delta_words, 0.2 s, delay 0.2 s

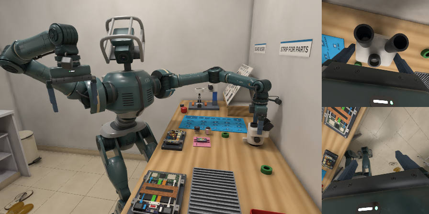R -280 152 579, 0 100 0, -81 0 -59, 110. L 467 389 867, 0 100 1, -29 1 -96, 110. Base. Camera 484, -1 29 96, 100 5 0

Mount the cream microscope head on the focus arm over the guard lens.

R right 0 L down 10 tipaway 0 B500500500
